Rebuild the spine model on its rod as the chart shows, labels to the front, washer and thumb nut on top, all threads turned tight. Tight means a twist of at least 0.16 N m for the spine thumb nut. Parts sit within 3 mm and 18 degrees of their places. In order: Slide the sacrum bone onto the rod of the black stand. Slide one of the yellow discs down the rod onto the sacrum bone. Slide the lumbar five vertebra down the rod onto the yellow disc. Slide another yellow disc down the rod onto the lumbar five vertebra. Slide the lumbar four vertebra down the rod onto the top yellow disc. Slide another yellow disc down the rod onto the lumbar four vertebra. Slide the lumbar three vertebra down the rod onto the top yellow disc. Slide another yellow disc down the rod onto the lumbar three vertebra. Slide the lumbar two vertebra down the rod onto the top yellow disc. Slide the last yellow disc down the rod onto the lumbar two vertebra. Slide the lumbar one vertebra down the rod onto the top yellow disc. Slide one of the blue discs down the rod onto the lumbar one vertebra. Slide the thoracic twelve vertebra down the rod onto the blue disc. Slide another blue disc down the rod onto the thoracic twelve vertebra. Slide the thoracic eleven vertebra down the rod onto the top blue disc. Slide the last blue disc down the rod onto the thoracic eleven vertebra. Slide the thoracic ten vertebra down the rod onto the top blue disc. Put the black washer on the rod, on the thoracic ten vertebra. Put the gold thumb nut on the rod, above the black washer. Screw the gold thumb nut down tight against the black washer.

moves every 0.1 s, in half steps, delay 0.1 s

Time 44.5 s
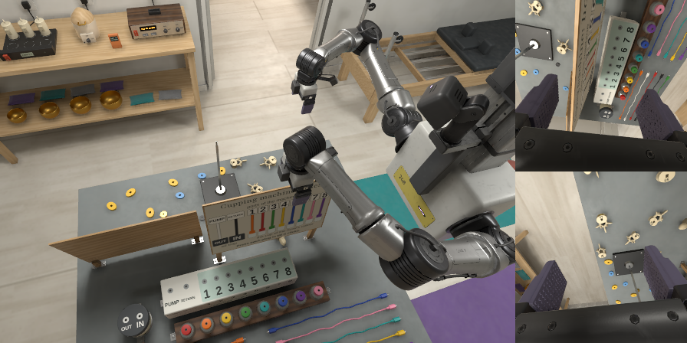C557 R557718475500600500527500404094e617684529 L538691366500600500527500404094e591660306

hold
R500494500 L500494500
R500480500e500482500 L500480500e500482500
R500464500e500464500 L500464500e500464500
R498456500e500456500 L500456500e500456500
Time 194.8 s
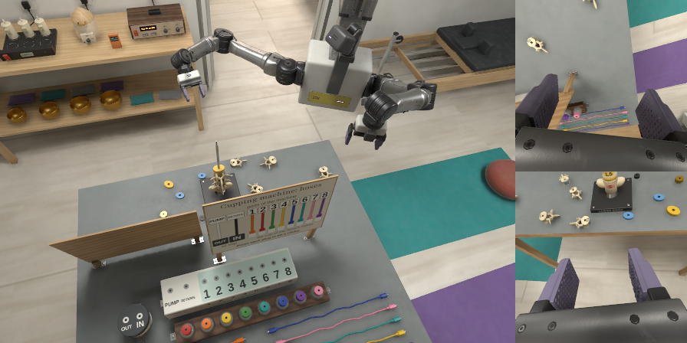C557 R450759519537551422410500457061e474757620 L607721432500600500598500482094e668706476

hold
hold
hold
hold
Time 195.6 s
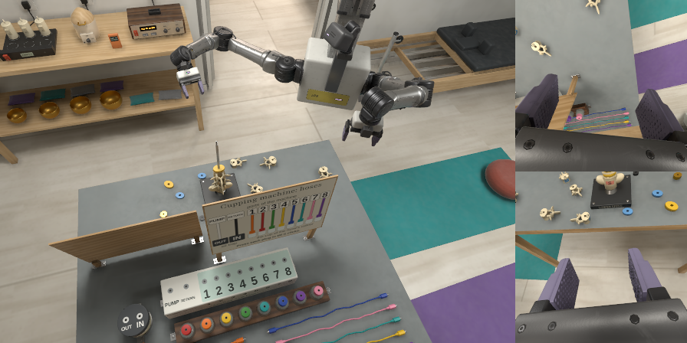C557 R449759522537551422409500458061e473757625 L606721434500600500598500481094e666706480

R528508486
R547514477
R559518472504498499500
R559518474514498496503
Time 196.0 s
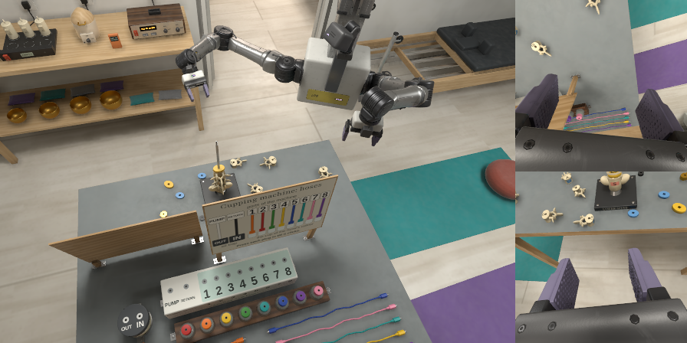C557 R456761518537551422409500457063e474757626 L606721434500600500598500481094e666706480

R551516477525500495500
R544514480537502493500
R540512482547506492500
R538512483552510493500e474488443
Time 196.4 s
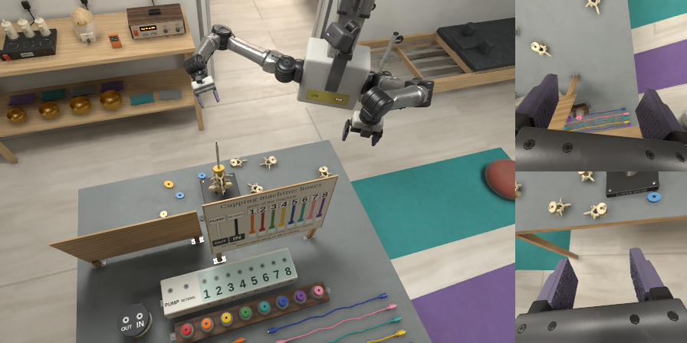C557 R467765513539566435409514460064e471753621 L606721434500600500598500481094e666706480

R536512483552514497500e471502433
R542514480551518501500
R549516477549522505500
R555518476546526510500
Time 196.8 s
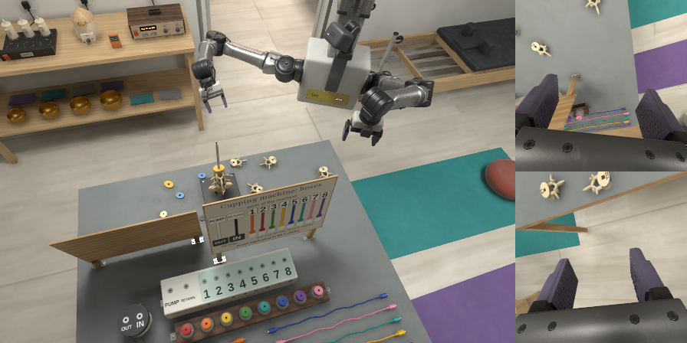C557 R476767509533586461406527479064e465752607 L606721434500600500598500481094e666706480

R559518474543528516500
R565520471537532523500
R566520469532534528500
R560518470524532529500
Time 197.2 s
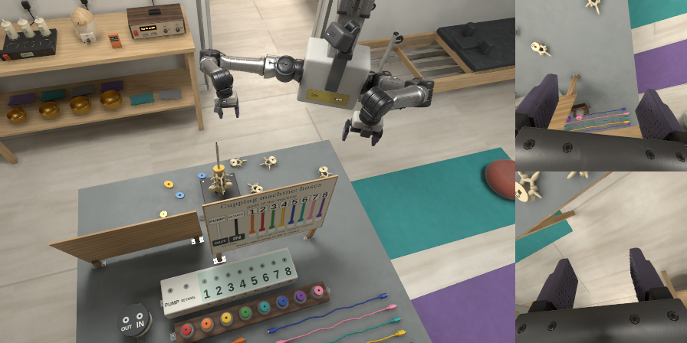C557 R489772503514598483402515509064e460761584 L606721434500600500598500481094e666706480

R557518472518530528500e507516392
R559518474512530531500e512478412 Le500502500
R559516474507530533500e515452421 Le500498500
R562518469501530536500e521440418
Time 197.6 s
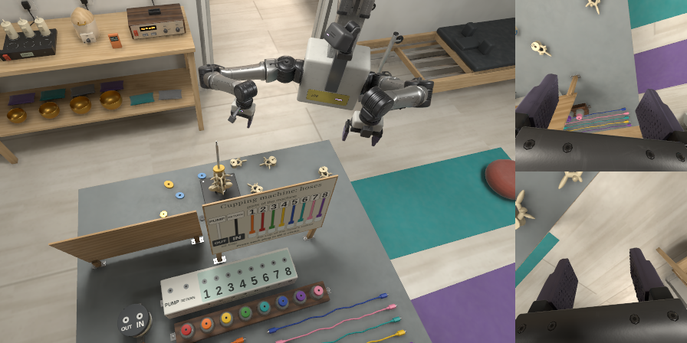C557 R502775497488599495406490532064e461764560 L606721434500600500598500481094e666706480

R566520469493532537500e529434415
R568522468485532538500e540434410
R568522468477530537500e550440406
R568520466470528534500e558442407
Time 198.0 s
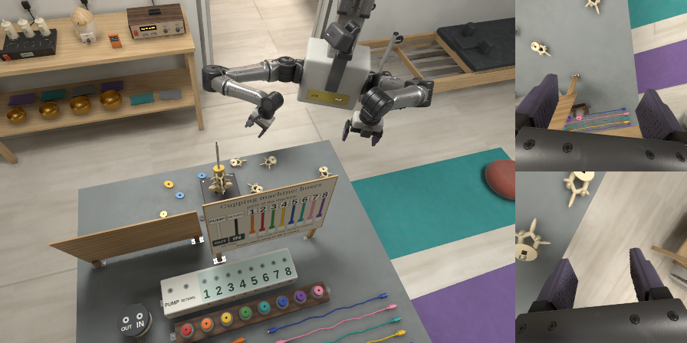C557 R517780490459591494423468555064e468750541 L606721434500600500598500481094e666706480

R566520467464526531500e566446410
R564524469459524528500e573452413
R560526470457522524500e578460419
R556530468454520520500e581466424
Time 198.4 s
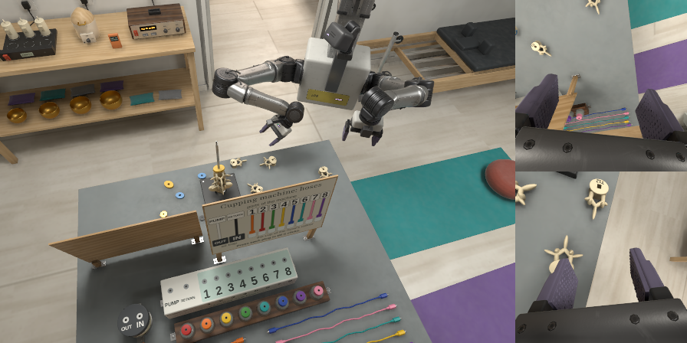C557 R531785483437575481443471577064e482739521 L606721434500600500598500481094e666706480

R552534469454518516500e585476430
R542540470457516514500e586486436
R527548474465516511500e578486449
R511548480475514507500e564488463
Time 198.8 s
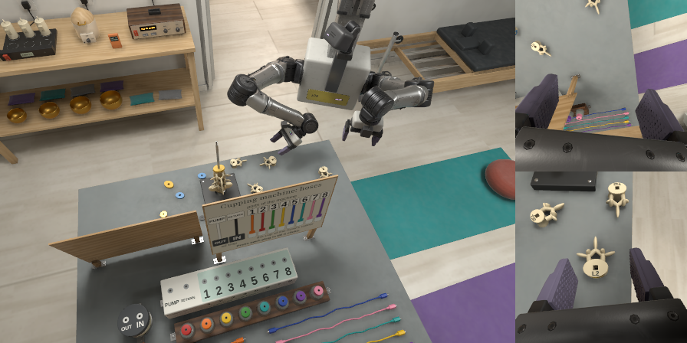C557 R541793476424557468457493590064e501733505 L606721434500600500598500481094e666706480

R501536490487510506500e541492478
R493524495494506503500e521498489
R496512499498504500500
hold
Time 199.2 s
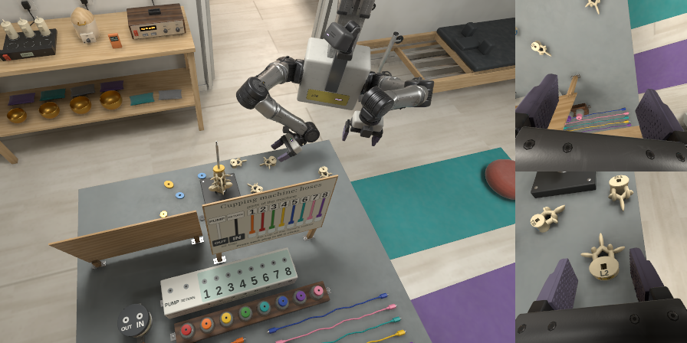C557 R541800474420551469463500593064e511731499 L606721434500600500598500481094e666706480

R500500500
hold
R498502498
R494510497500498500500
R487522494500496500500
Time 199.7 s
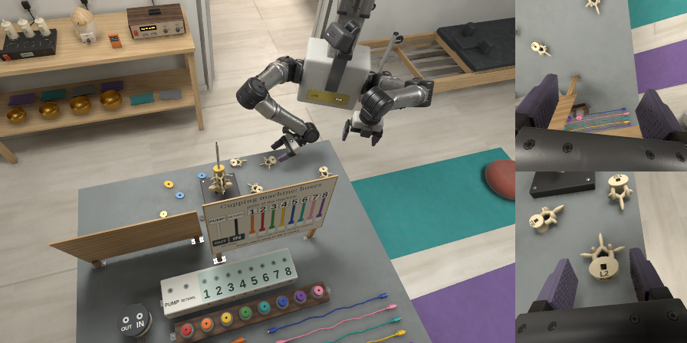C557 R541801474420551469464500593064e511732499 L606721434500600500598500481094e666706480

R481532493
R481534493502498500500
R487530494
R493522495500498500500
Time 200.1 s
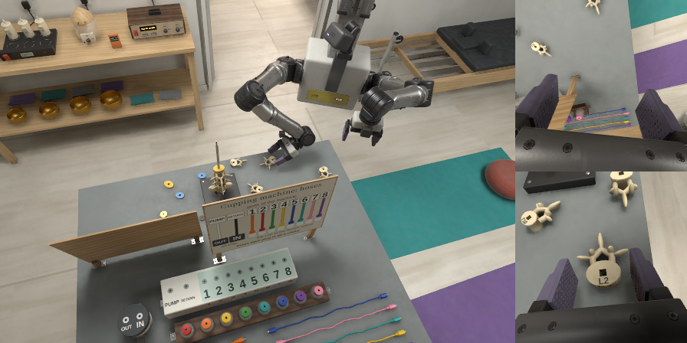C557 R537807472421552468462499592064e509736499 L606721434500600500598500481094e666706480

R498512498
hold
hold
R500500500500500500469
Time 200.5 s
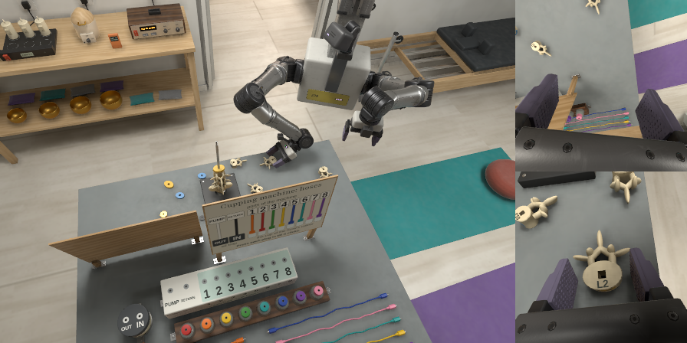C557 R537810472421552467461499592064e508738499 L606721434500600500598500481094e666706480

hold
hold
hold
hold
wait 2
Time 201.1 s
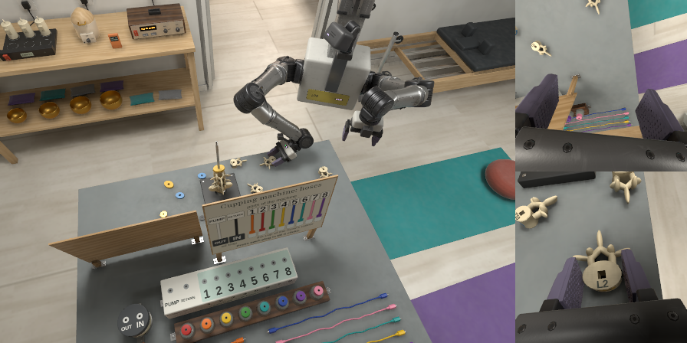C557 R537810472421552467461499592045e508738499 L606721434500600500598500481094e666706480

hold
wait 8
R498486500
R498468498
R491444495e487456524
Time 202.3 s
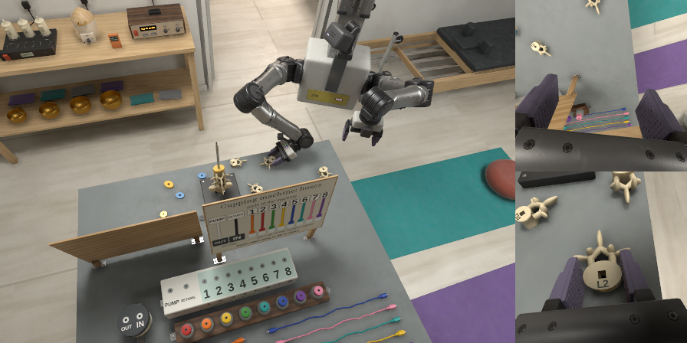C557 R536809472421551467461499592044e508737499 L606721434500600500598500481094e666706480

R481426493500496500500e475440540
R470414490500484500500e459436558
R462408485500472500500e444438576
R457408482500464500500e436444592
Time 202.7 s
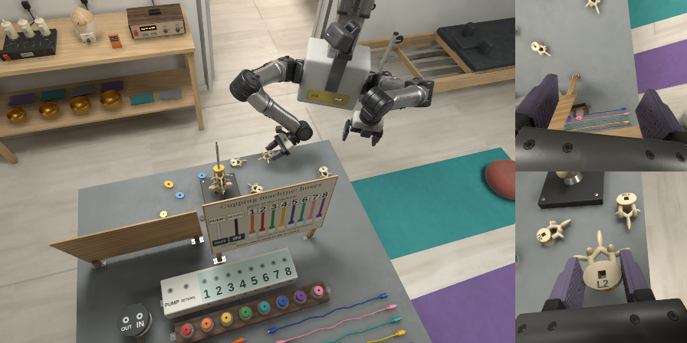C557 R533793470423552463456499590044e502726508 L606721434500600500598500481094e666706480

R453410480498458500500e426458607
R449410479498456500500e417480616
R447412479500456500500e409516617
R446412477500454500500e412548611
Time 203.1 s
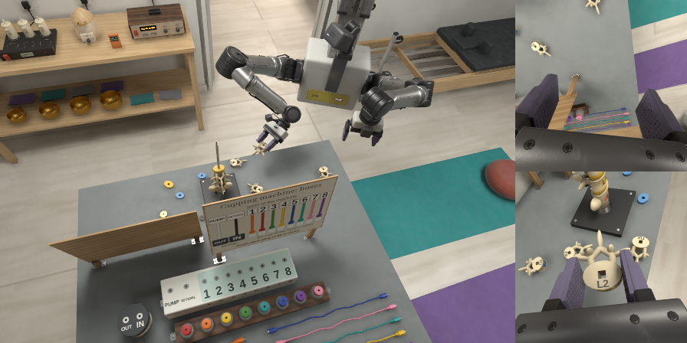C557 R521771465440552439428500570044e481718537 L606721434500600500598500481094e667706480

R446414477498454500500e423558603
R447412479498456500500e444546594
R447414479498456502500e463534582
R449416481500458502500e473528566
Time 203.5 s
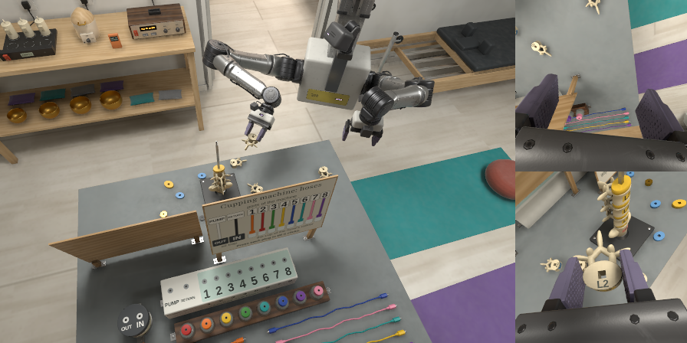C557 R511754461461552424411500546044e470727553 L606721434500600500598500481094e667706480

R451422482500460500500e482522549
R455428482500462500500e488514534
R457430482498464500500e495506521
R459432481498466500500
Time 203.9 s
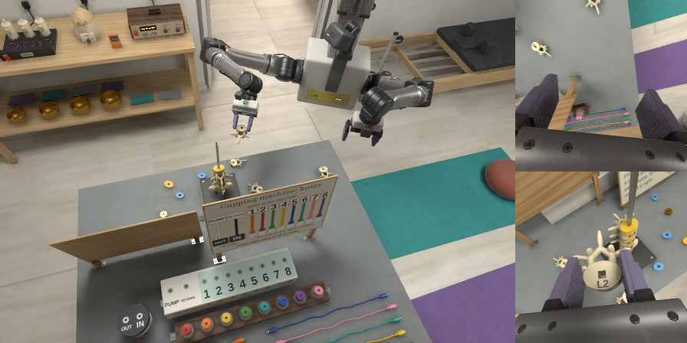C557 R500737457486552416401500517044e466731564 L606721434500600500598500481094e666706480

R459436481500466500500
R459438479500466500500
R460442475498468502500
R461450469498474502500
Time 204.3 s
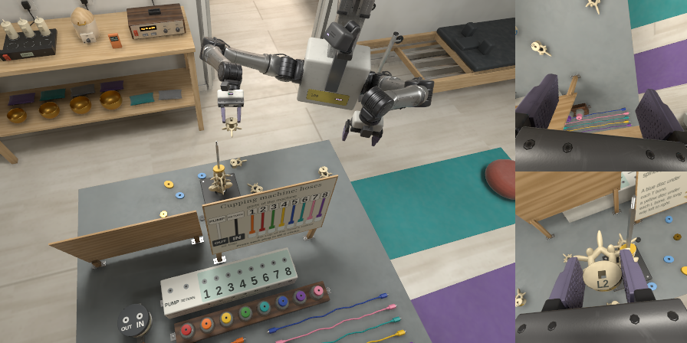C557 R491723453508552415400500491044e466731564 L606721434500600500598500481094e666706480

R465460464500480500500
R471474468500486500500
R482488474498492500500
R492498485
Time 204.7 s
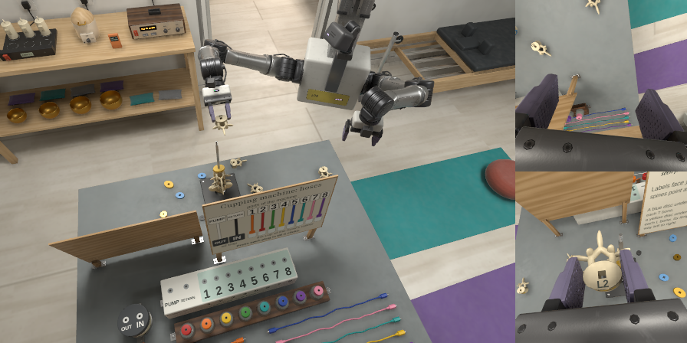C557 R483714446522552417403500474044e469728556 L606721434500600500598500481094e666706480

hold
hold
hold
hold
R498500486
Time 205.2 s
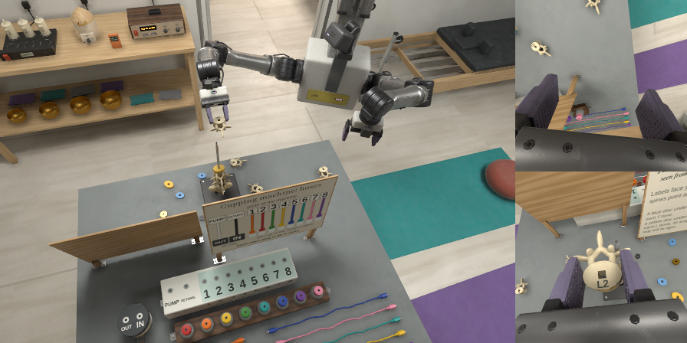C557 R482714444523551417404500473044e469728554 L606721434500600500598500481094e666706480

R498502468
R495502446
R493504434500498502500
R494508442e525486450
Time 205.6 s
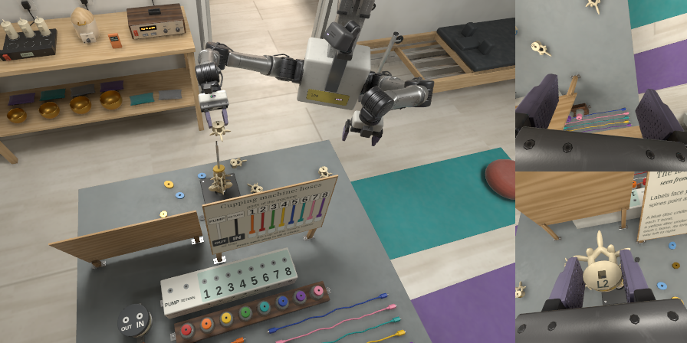C557 R481714435523552418404500473044e473726545 L606721434500600500598500481094e666706480

R497512460500500500500
R497514480
R499516494
R500514500
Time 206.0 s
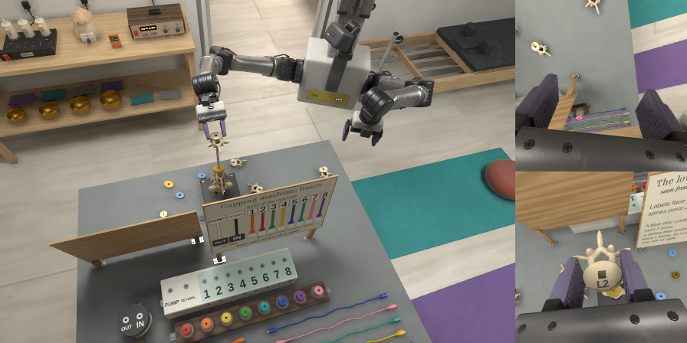C557 R481716428524552418404500472044e476725540 L606721434500600500598500481094e666706480

R500514500
hold
hold
hold
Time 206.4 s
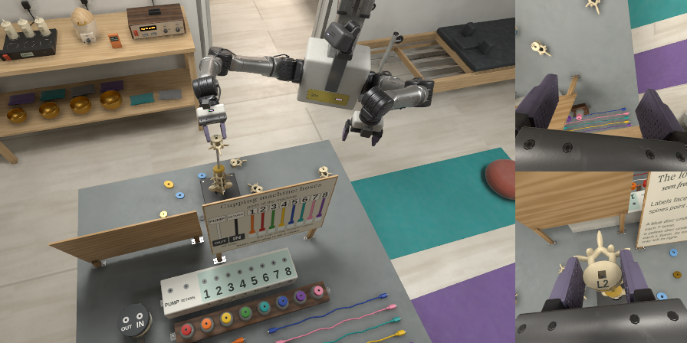C557 R481719428524552418404500472044e475726541 L606721434500600500598500481094e666706480

R500512500
R500524500
R500534500
R500538500
